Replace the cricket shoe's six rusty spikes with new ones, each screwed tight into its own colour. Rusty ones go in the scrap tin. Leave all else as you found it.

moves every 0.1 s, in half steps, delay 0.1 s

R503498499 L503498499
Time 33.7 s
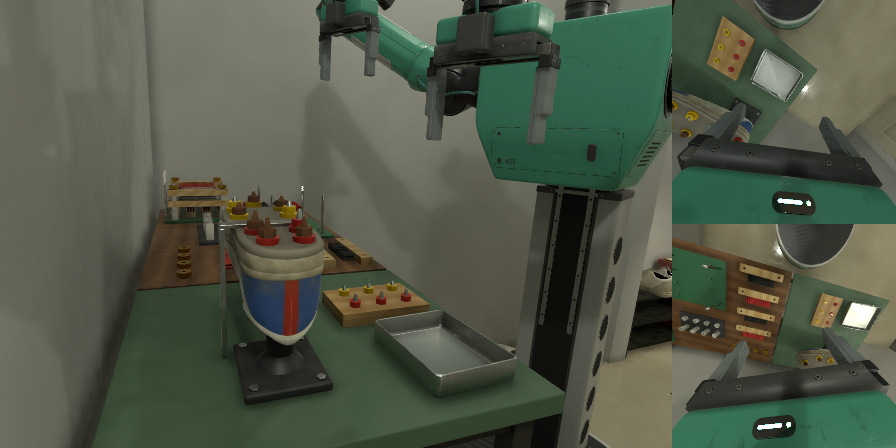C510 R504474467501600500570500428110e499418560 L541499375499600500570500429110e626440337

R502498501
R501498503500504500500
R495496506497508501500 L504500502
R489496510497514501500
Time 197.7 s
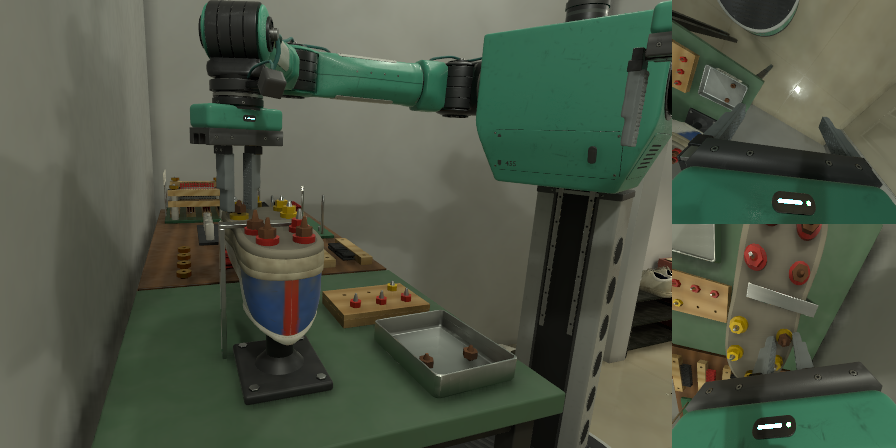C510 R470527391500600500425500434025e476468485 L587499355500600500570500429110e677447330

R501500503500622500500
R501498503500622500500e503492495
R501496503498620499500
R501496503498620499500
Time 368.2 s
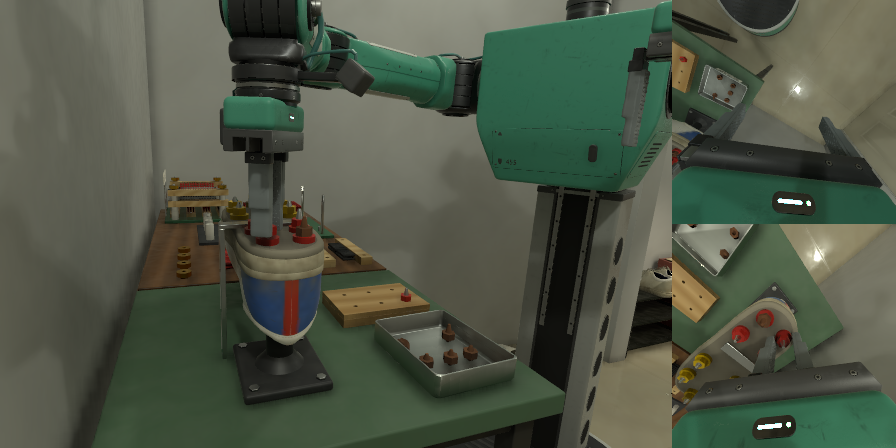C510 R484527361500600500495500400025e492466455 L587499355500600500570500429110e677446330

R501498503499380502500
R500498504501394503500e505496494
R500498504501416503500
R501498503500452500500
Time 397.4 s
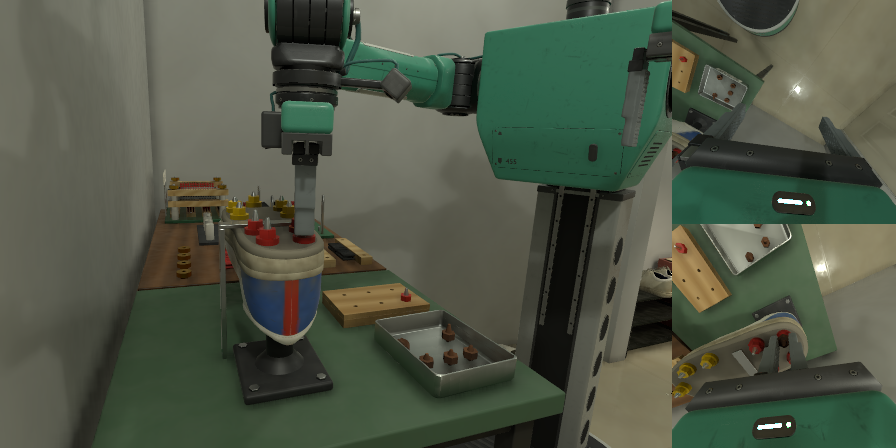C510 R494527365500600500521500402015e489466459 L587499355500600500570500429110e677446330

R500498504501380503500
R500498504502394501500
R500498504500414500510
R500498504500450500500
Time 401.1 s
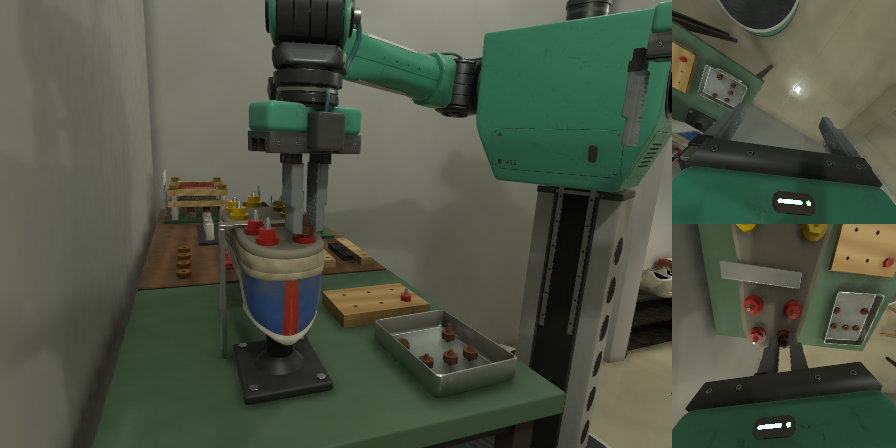C510 R494527365500600500579500561015e490460458 L587499355500600500570500429110e677446330

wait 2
R501498503500450500500
R501498503500400500500
R501498503500380500500
R500498504499380502500
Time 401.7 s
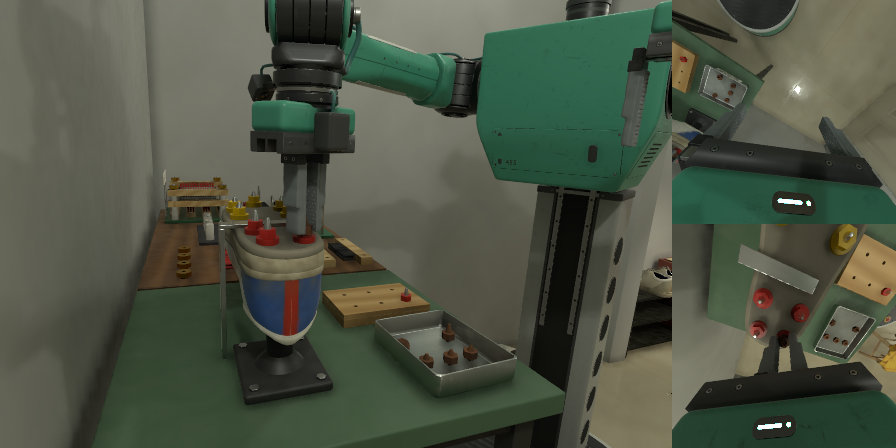C510 R494527365500600500552500585015e490461458 L587499355500600500570500429110e677446330

R500498504499378502500
R500498504500378500500
R500498504502380501500e504504495
R500498504499380502500
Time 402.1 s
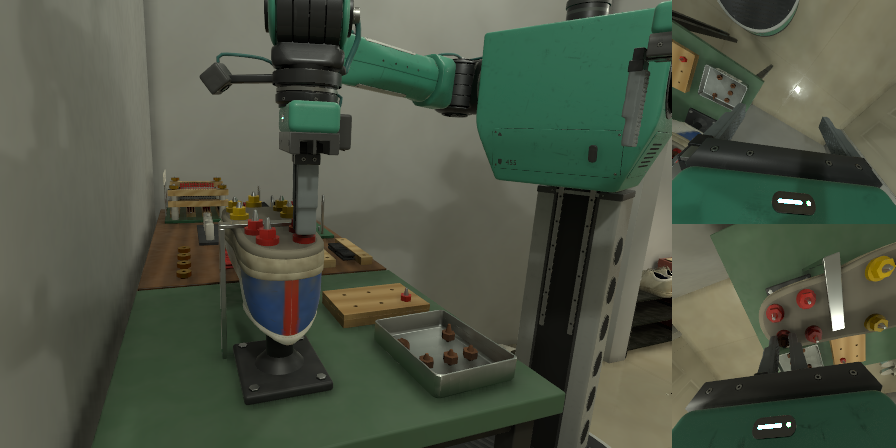C510 R494527365500600500466500594015e489463459 L587499355500600500570500429110e677446330

R500498504499380502500
R500498504499378502500
R500498504500378500500
R500498504502378501500
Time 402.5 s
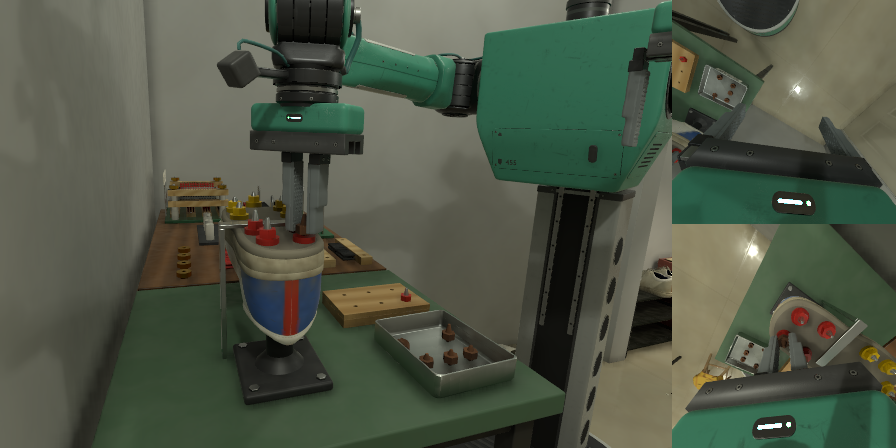C510 R494527365500600500405500533015e489463459 L587499355500600500570500429110e677446330

R500498504501378503500
R500498504499380502500
R500498504500380500500
R500498504502378501500
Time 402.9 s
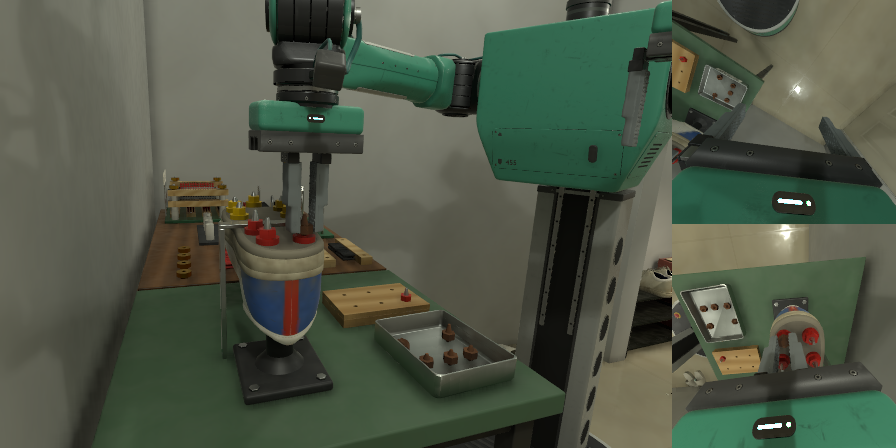C510 R494527365500600500415500447015e489465459 L587499355500600500570500429110e677446330

R500498504499378502500
R500498504499380502500
R500498504499380502500e503498495
R500498504501378503500
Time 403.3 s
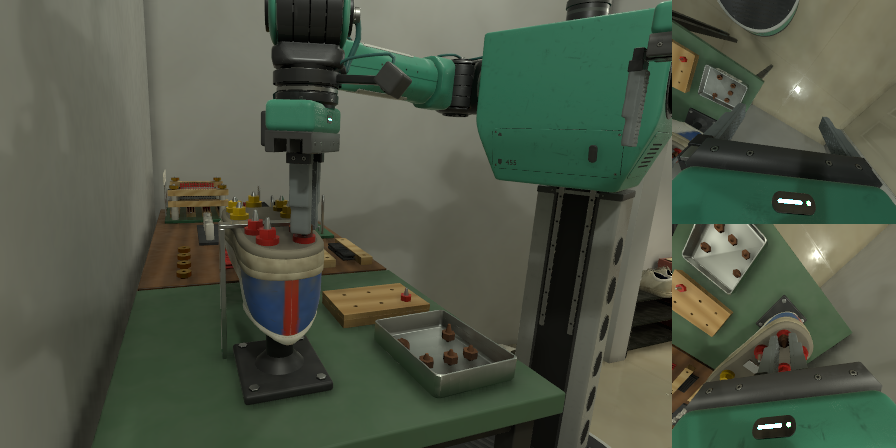C510 R494527365500600500489500401015e489466459 L587499355500600500570500429110e677446330

R500498504501378503500
R500498504500382500500
R500498504500396500500
R500498504499414502510
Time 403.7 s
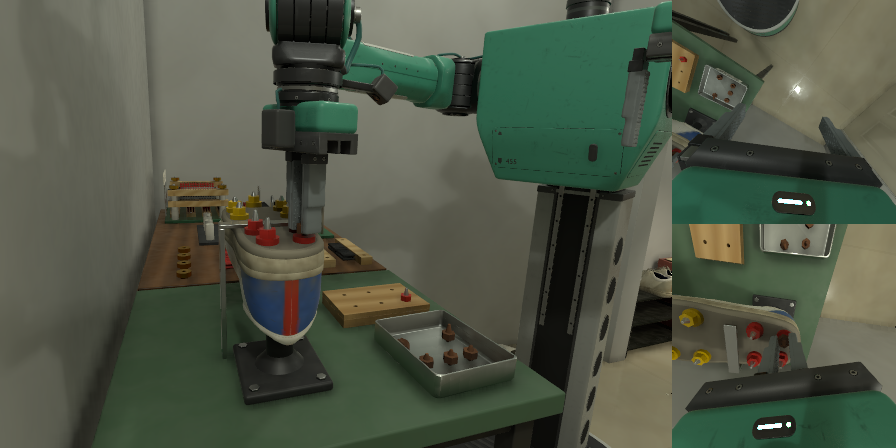C510 R494527365500600500570500429015e489466459 L587499355500600500570500429110e677446330

R500498504499450502500
R501498503500482500500
hold
hold
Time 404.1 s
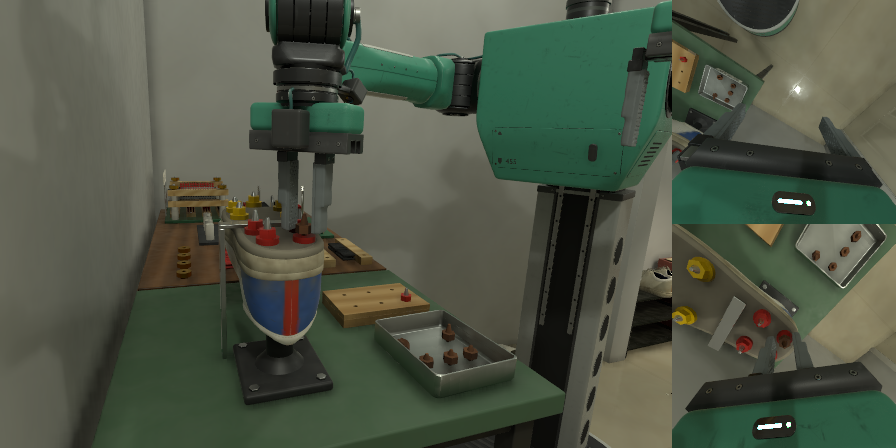C510 R494527365500600500593500463025e489466459 L587499355500600500570500429110e677446330

hold
hold
R498498504500550500500
R498498504500600500500
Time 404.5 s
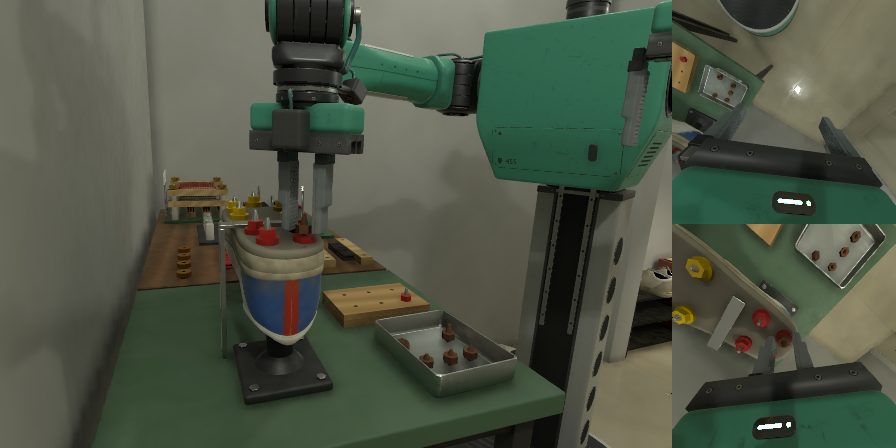C510 R494527365500600500591500459025e489466459 L587499355500600500570500429110e677446330

R501498503498620499500
R501498503498620499500
R500498504498620499500
R501496503498622499500
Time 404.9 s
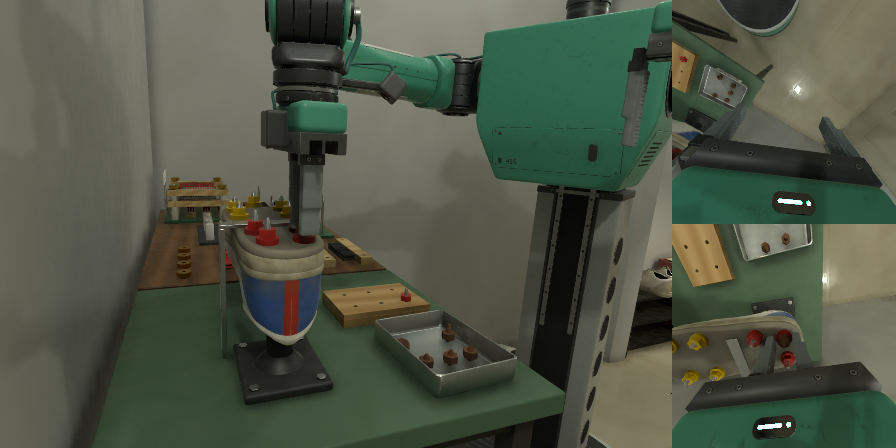C510 R494527365500600500527500404025e489466459 L587499355500600500570500429110e677446330

R501496503499622497500
R501498503499620497500e504492495
R500498504500620500500
R500498504500622500500
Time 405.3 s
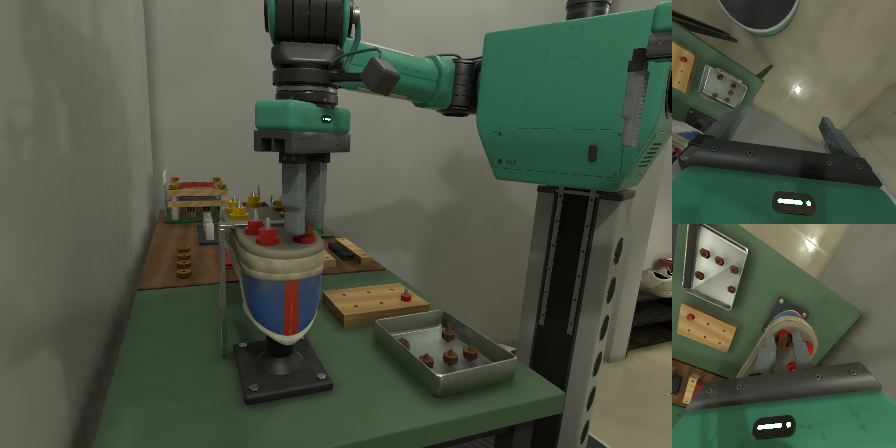C510 R494527365500600500442500419025e489465459 L587499355500600500570500429110e677446330

R501498503498622499500
R499498502498620499500
R499498502498620499500
R501498503501622498500
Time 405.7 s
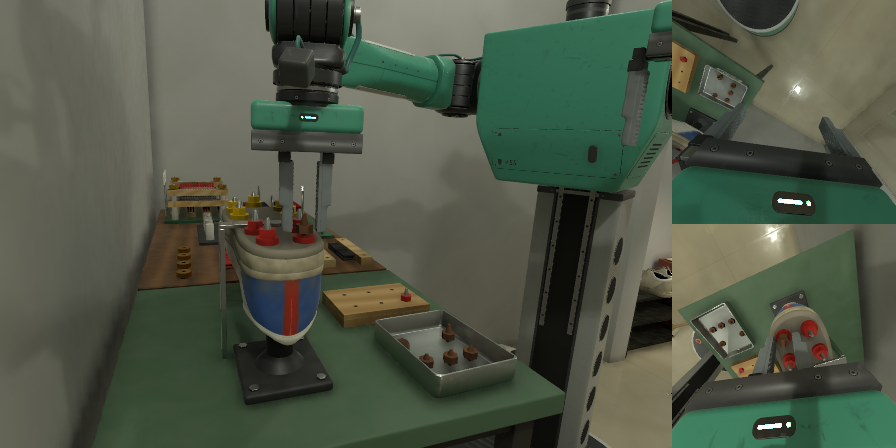C510 R494527365500600500400500495025e489464459 L587499355500600500570500429110e677446330

R500498504501622498500
R501498503498622499500
R501498503498620499500
R500498504500620500500
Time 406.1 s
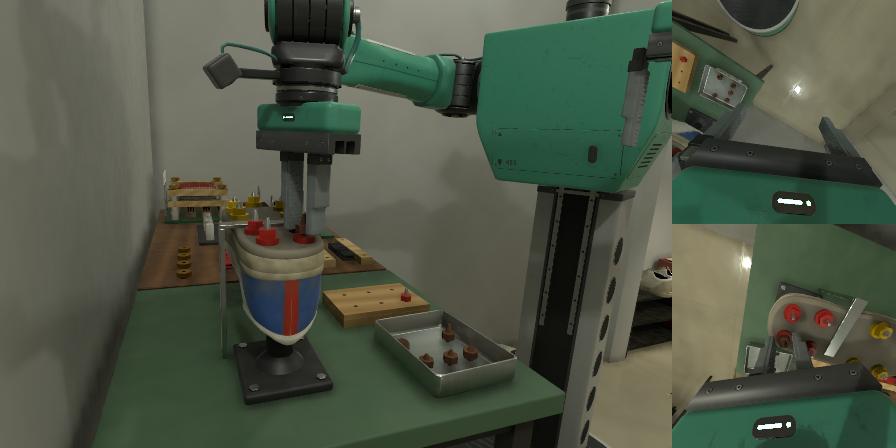C510 R494527365500600500434500575025e489463459 L587499355500600500570500429110e677446330

R500498504500622500500
R501498503498620499500
R501498503499620497500e505488494
R500498504499618497500
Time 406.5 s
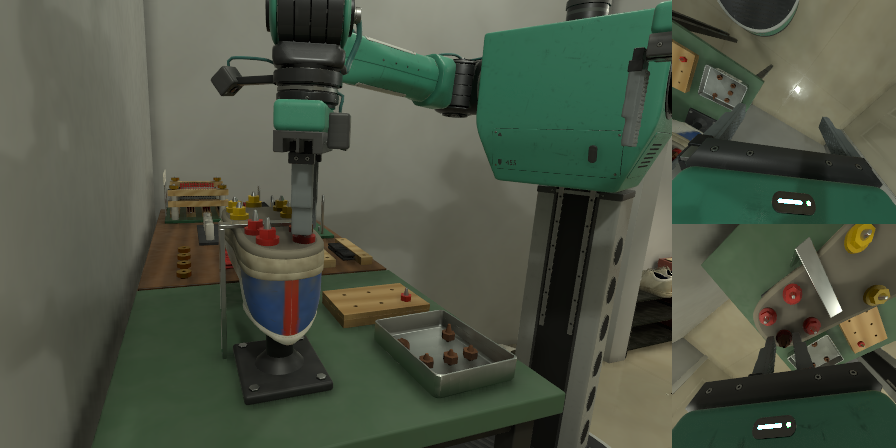C510 R494527365500600500517500599025e490462459 L587499355500600500570500429110e677446330

R501496503500606500500
R501498503500586500500
R501498503500548500500
R500500504500516500475
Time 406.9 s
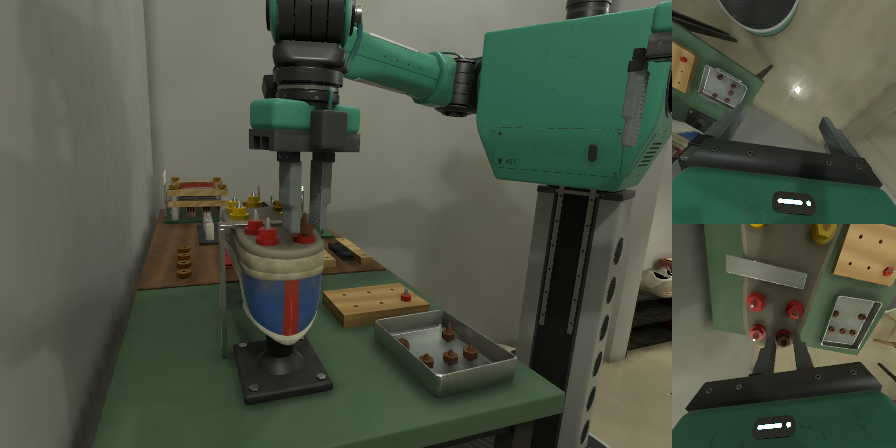C510 R494526365500600500577500564025e490459458 L587499355500600500570500429110e677446330

R500498504
hold
hold
hold
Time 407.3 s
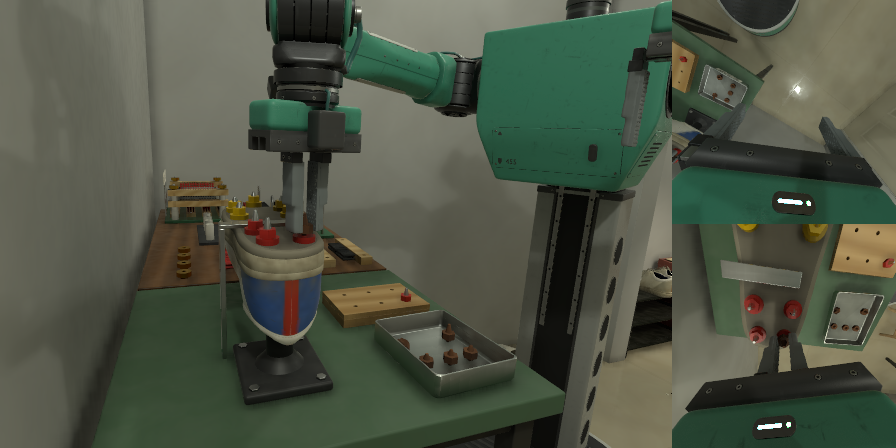C510 R494527365500600500579500562015e490459458 L587499355500600500570500429110e677446330

hold
R500498504500452500500
R500498504500402500500
R500498504500380500500
R500498504499380502500
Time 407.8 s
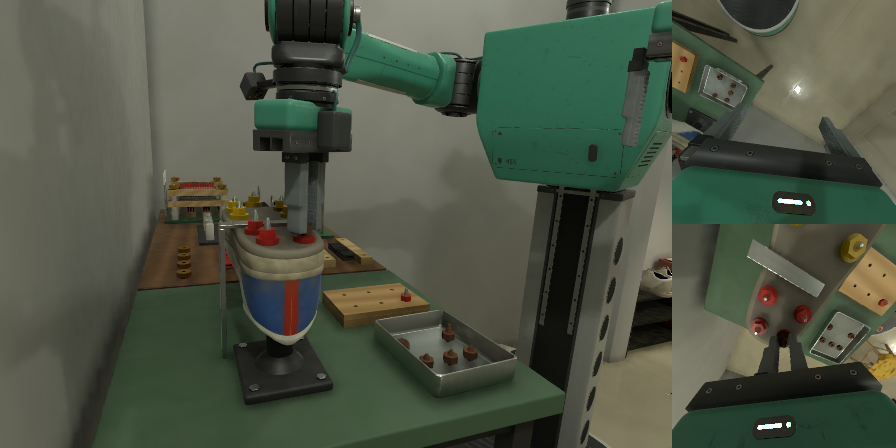C510 R494527365500600500543500590015e490460459 L587499355500600500570500429110e677446330

R500498504499378502500
R500498504501378503500
R500498504501380503500
R500498504499378502500
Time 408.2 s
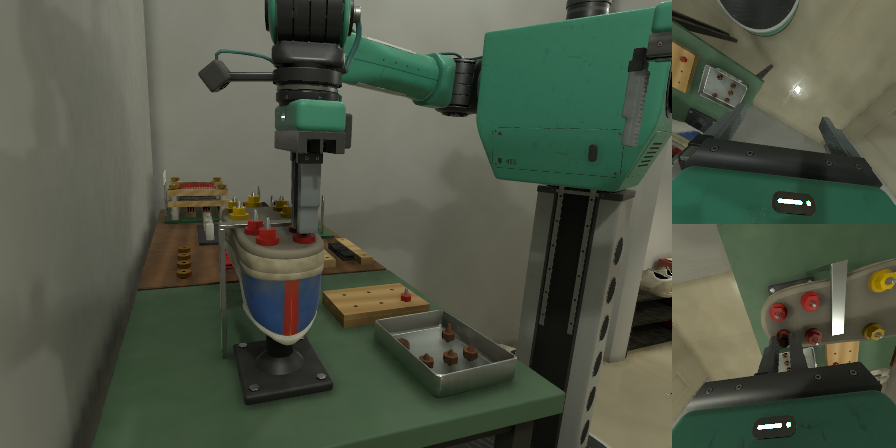C510 R494526365500600500456500590015e489462459 L587499355500600500570500429110e677446330

R500498504500378500500
R500498504502378501500
R500498504501380503500
R500498504499380502500
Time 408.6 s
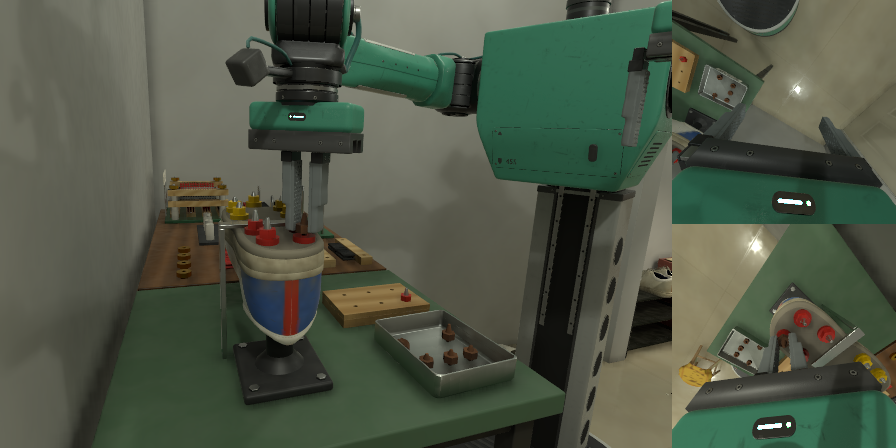C510 R494526365500600500402500521015e489463459 L587499355500600500570500429110e677446330

R500498504500380500500
R500498504502378501500
R500498504501378503500
R500498504499380502500
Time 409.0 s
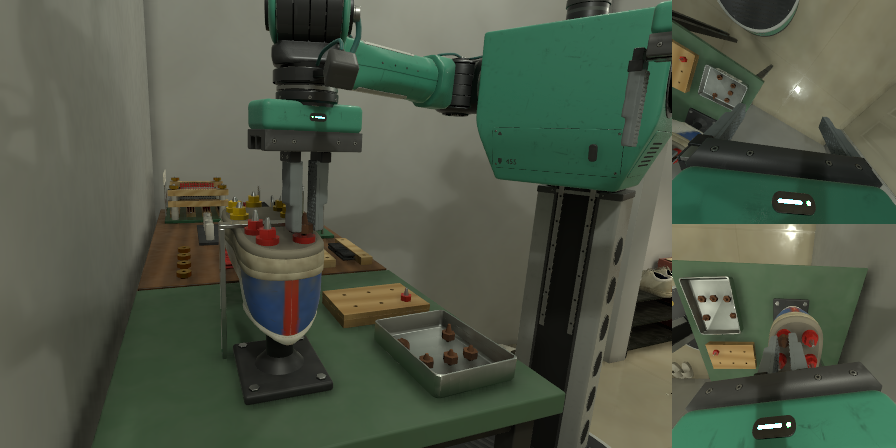C510 R494526365500600500422500437015e489465459 L587499355500600500570500429110e677446330

R500498504500380500500
R500498504502378501500
R500498504501378503500
R500498504499380502500e503500495
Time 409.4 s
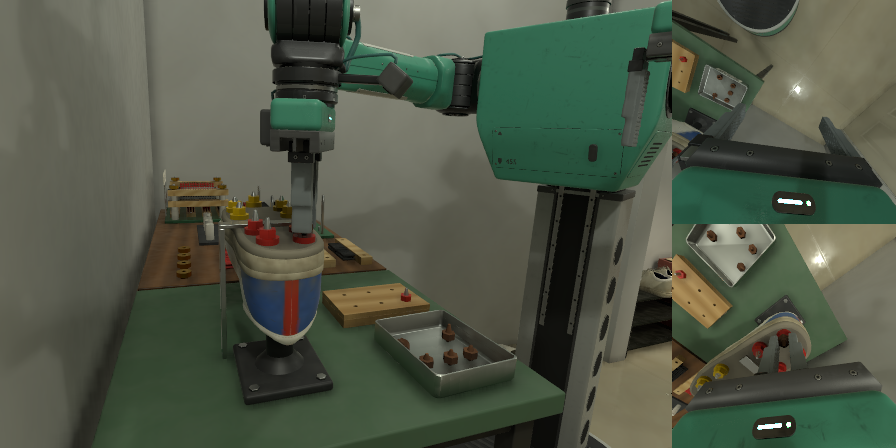C510 R494526365500600500501500400015e489466459 L587499355500600500570500429110e677446330

R500498504500380500500
R500498504500382500500
R500498504499396502500
R500498504499416502510
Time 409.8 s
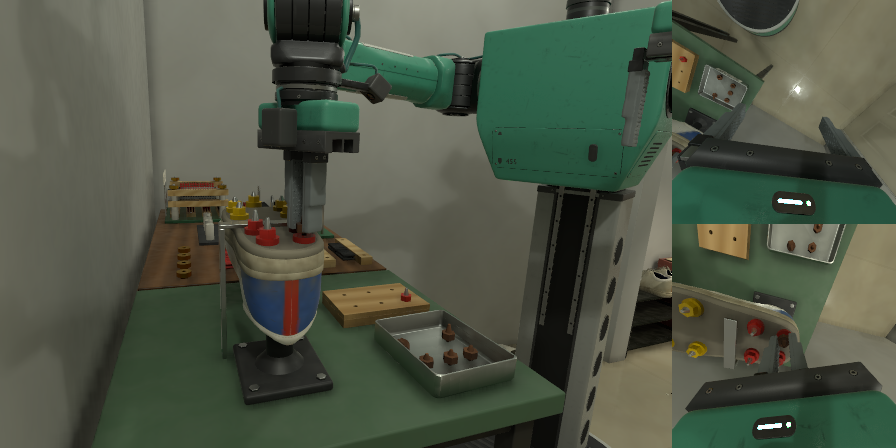C510 R494526365500600500577500436015e489466459 L587499355500600500570500429110e677446330

R500498504500450500500
hold
hold
hold
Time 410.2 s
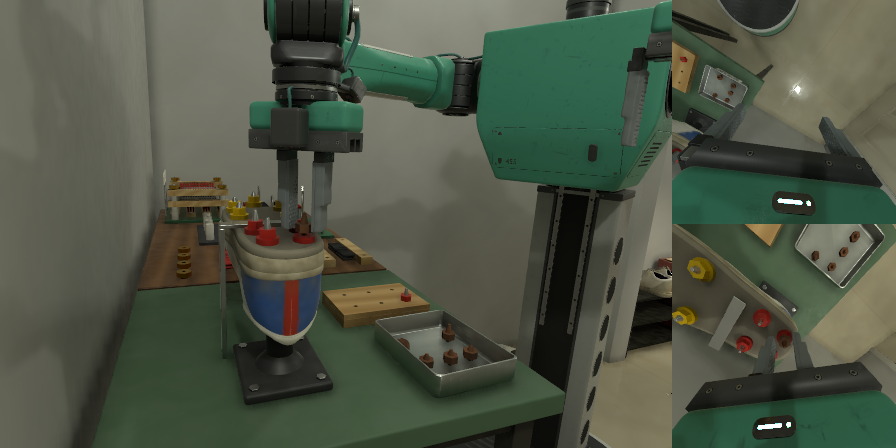C510 R494526365500600500592500462025e489467459 L587499355500600500570500429110e677446330

hold
R501498503500550500500
R501498503500600500500
R501498503500620500500
R501498503498620499500
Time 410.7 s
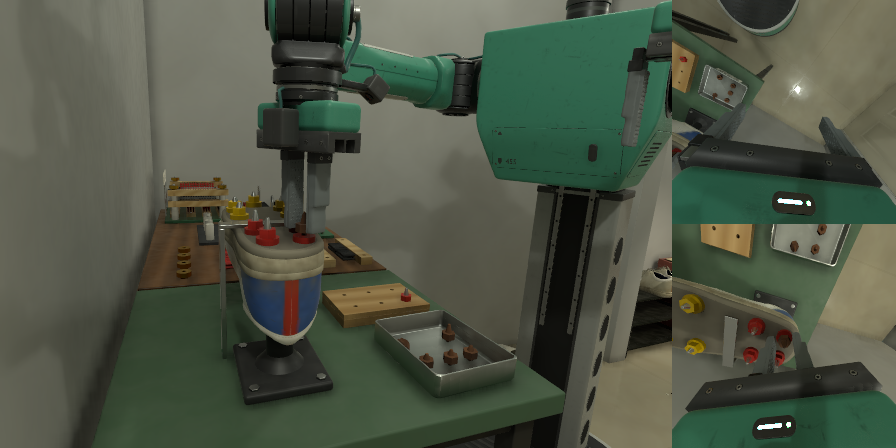C510 R494526365500600500565500424025e489466459 L587499355500600500570500429110e677446330

R500498504498620499500
R498498504498622499500e503492493
R499498502500622500500
R501496503500622500500
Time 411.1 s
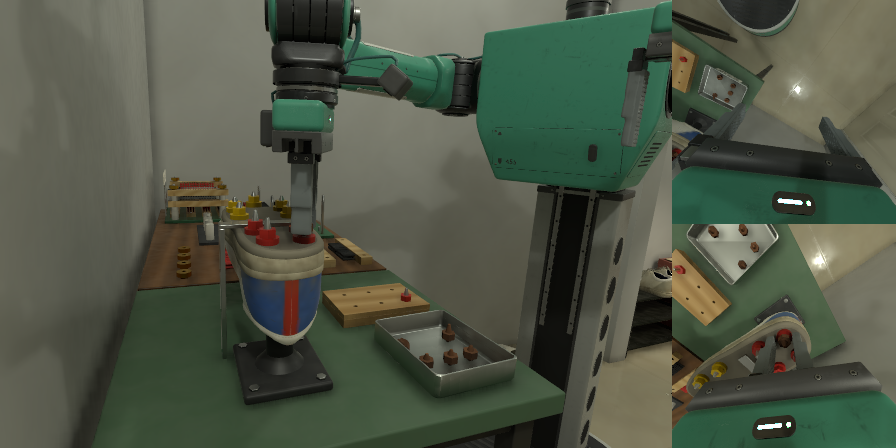C510 R494526365500600500482500402025e489465459 L587499355500600500570500429110e677446330

R503498504499620497500
R500498504498620499500
R500498504498620499500
R501498503498622499500
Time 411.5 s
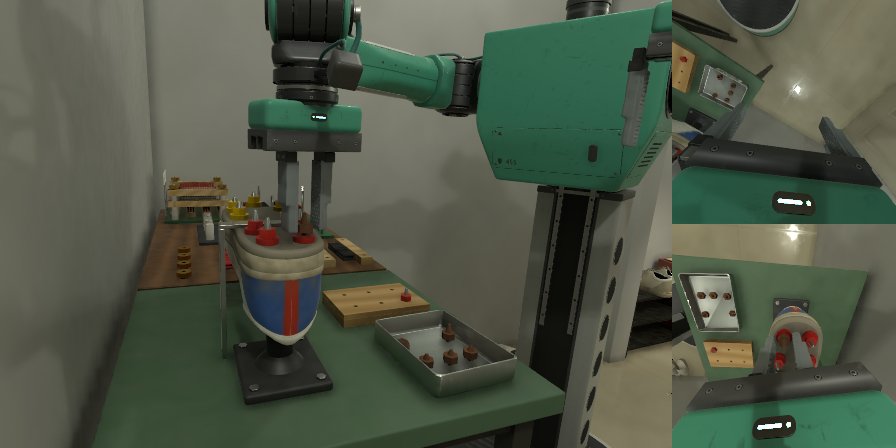C510 R494526365500600500412500453025e489464459 L587499355500600500570500429110e677446330

R501498503498622499500
R501498503500622500500
R499498502501622498500
R499498502498622499500
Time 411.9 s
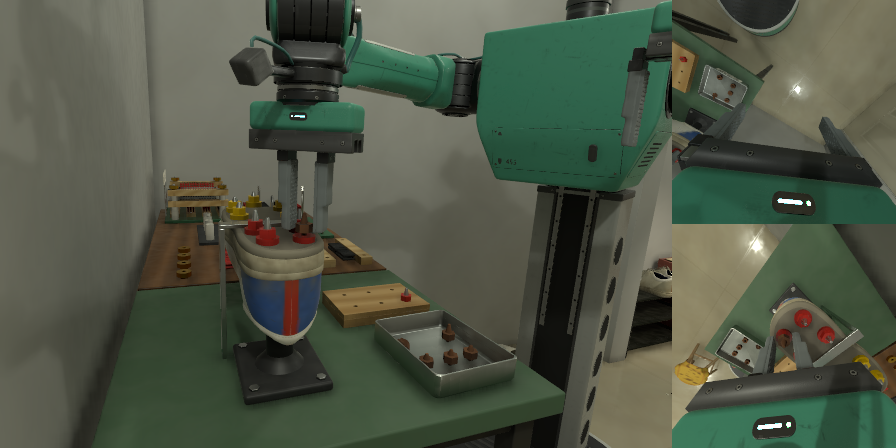C510 R494526365500600500408500540025e489464459 L587499355500600500570500429110e677446330

R500498504498620499500
R500496504498620499500e503490493
R501496503501620498500
R501498503501620498500
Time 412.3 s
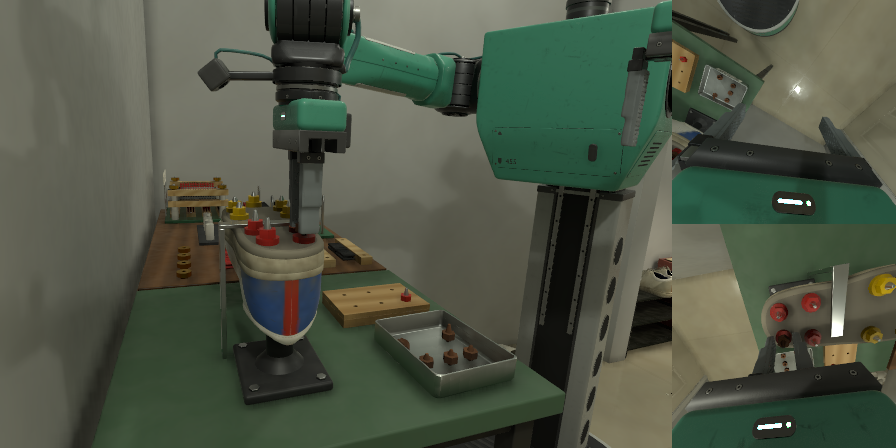C510 R494526365500600500474500597025e489462459 L587499355500600500570500429110e677446330

R501500503500620500500
R501498503498618499500
R500498504498606499500
R500498504500586500500
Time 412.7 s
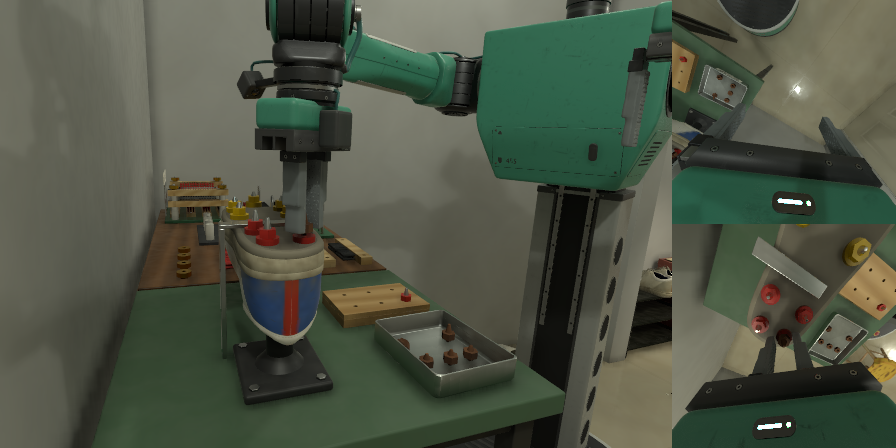C510 R494526365500600500557500582025e490460459 L587499355500600500570500429110e677446330

R501498503500550500500
R501498503500518500475
hold
hold
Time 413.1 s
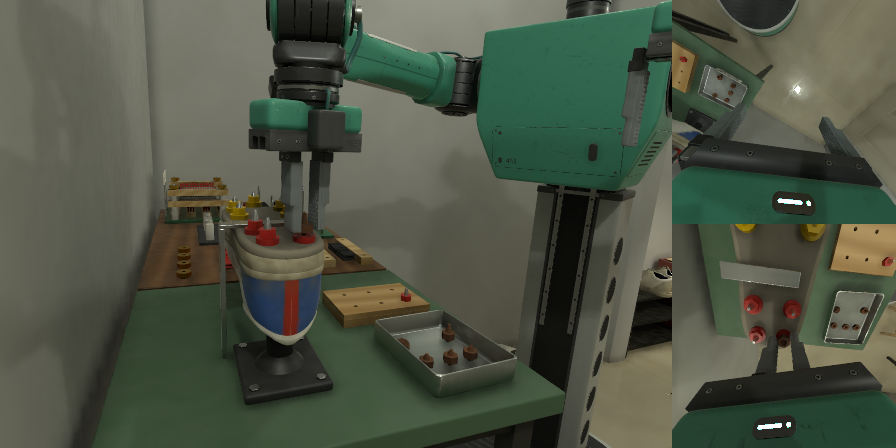C510 R494526365499600500580500561016e490460458 L587499355500600500570500429110e677446330

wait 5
R500496504
hold
hold
R499496506500450500500
R499496506500400500500
R499496506500380500500
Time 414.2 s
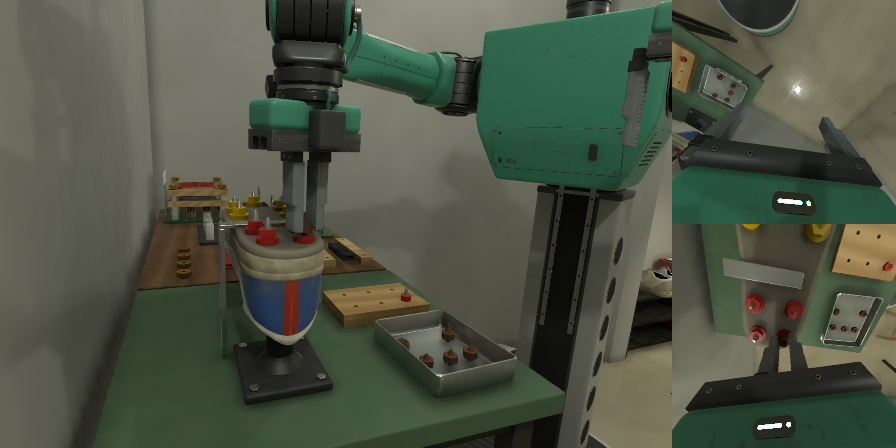C510 R494526365500600500570500571015e490460459 L587499355500600500570500429110e677446330

R499496506501378503500
R500496504501378503500
R498496504502378501500
R498496504500378500500
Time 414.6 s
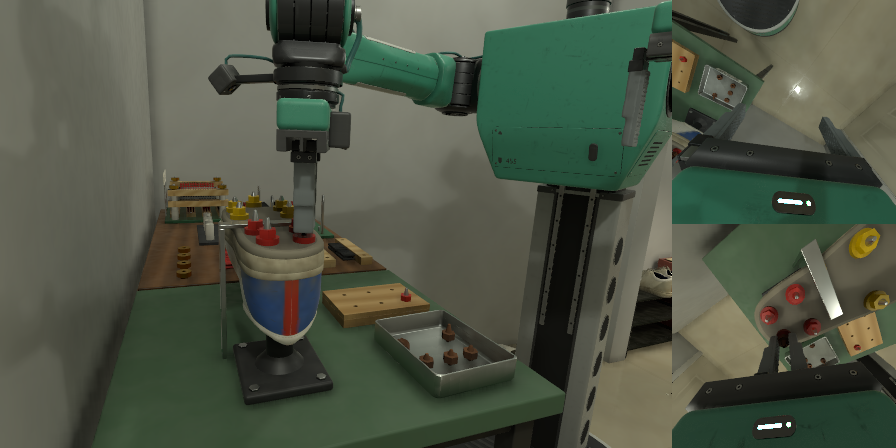C510 R494526365500600500489500599015e489462459 L587499355500600500570500429110e677446330

R497496505499378502500
R497496505499378502500e503502495
R497496505501380503500
R498496504499380502500
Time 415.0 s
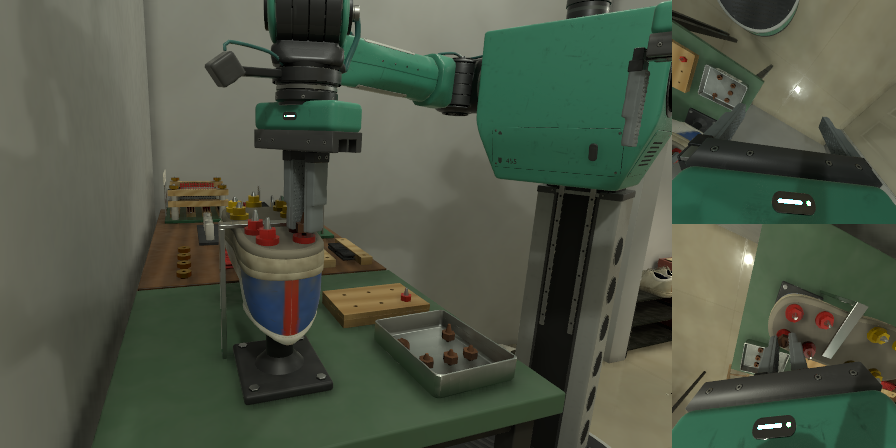C510 R494526365501600500415501553015e489463459 L587499355500600500570500429110e677446330

R498496504499378502500
R498496504499378502500
R500496504499378502500
R500496504499380502500
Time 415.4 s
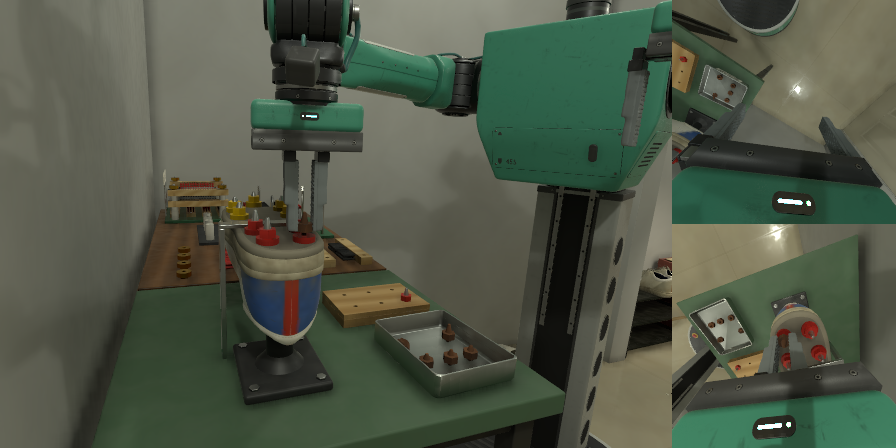C510 R494526365500600500406500467015e489464459 L587499355500600500570500429110e677446330

R500496504499380502500
R500496504499378502500
R500494504499378502500
R499492506499378502500
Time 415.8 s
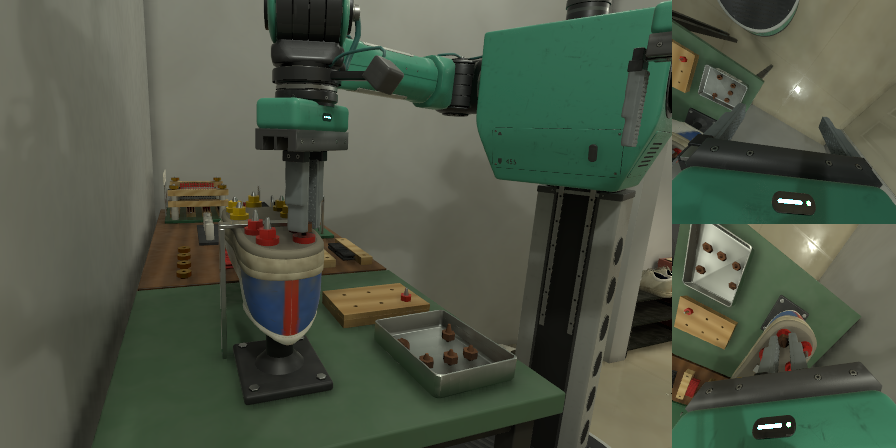C510 R494526365500600500467500406015e489465459 L587499355500600500570500429110e677446330

R499490506499382502500
R499490506499392502500
R500488504499408502500
R500494504502444501500
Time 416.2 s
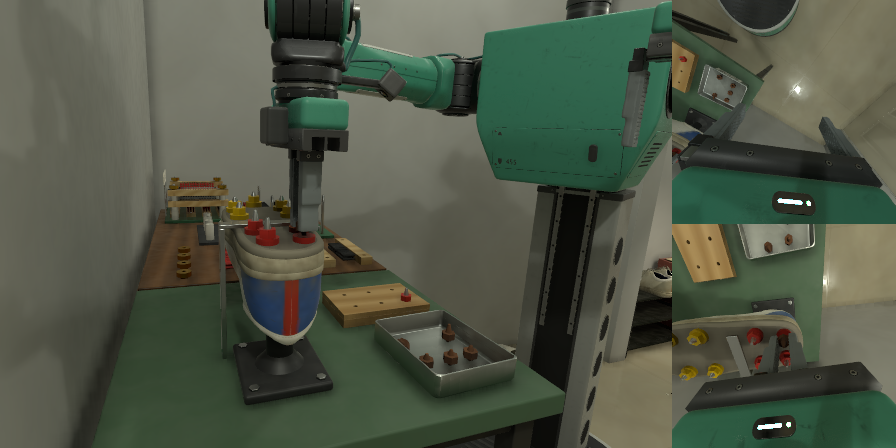C510 R494525365500600500550500413015e489466459 L587499354500600500570500429110e677446330

hold
R500500500500496500500
R501498503
hold
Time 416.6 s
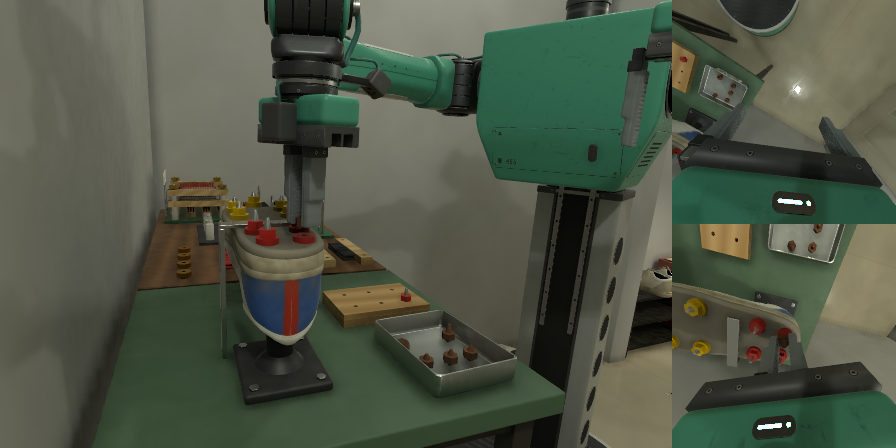C510 R494525365500600500570500429015e489466459 L587499355500600500570500429110e677446330

R500494504
R501478503500504500500
R506466505500508500500
R535482519500512500500e496484509
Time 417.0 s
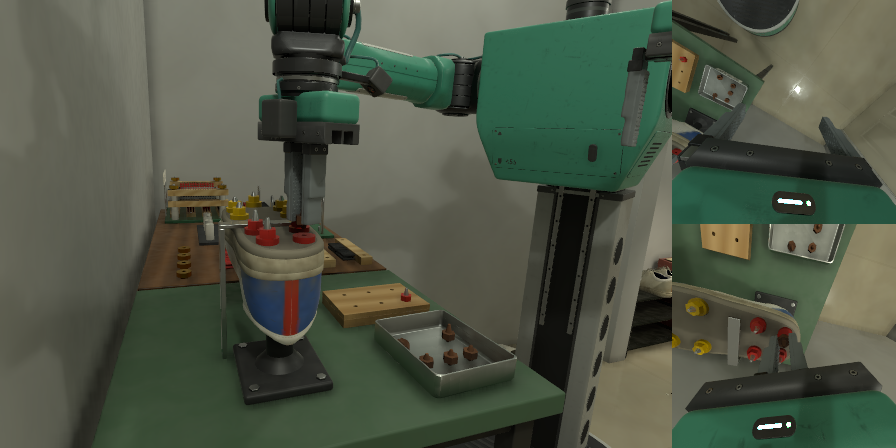C510 R494523365500600500569500428015e489465459 L587499355500600500570500429110e677446330

R565510535500514500500
R579538544500516500500
R584556547499516497500
R582566546499516497500
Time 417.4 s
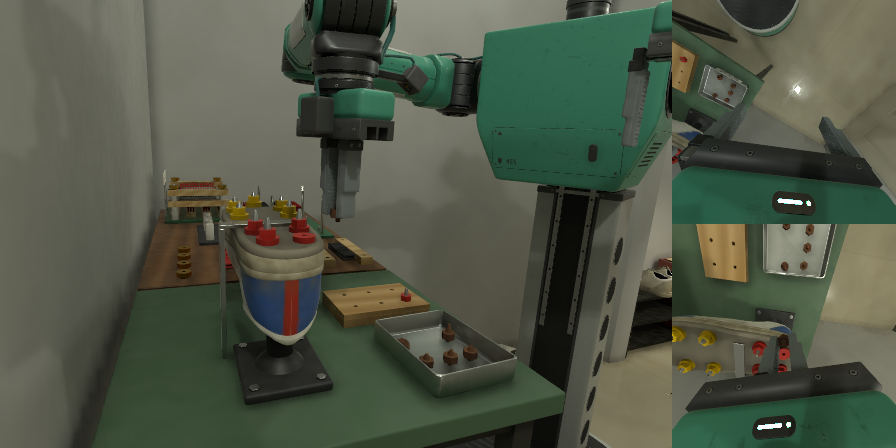C510 R505524371499600500562501421015e487464463 L587499355500600500570500429110e677446330

R581568543501514498500
R580572542501514498500
R576574541500516500500
R567574536500516500500
